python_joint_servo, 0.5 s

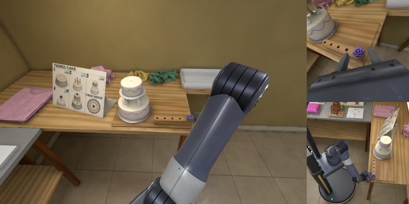R joints 85 42 99 -106 -56 -132, 277 -431 93, 80 -10 -58, -13 -99 0, 58. Torso joints 519. Base. Camera 4 98 693, 57 -48 -66, -64 -77 0
arm.servo_j([1.479, 0.735, 1.730, -1.852, -0.969, -2.306])
arm.gripper.move(0.058)
torso.move(0.519)
base.move(0.000, 0.000, 0.000)

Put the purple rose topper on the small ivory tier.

arm.servo_j([1.446, 0.782, 1.722, -1.802, -0.939, -2.346])
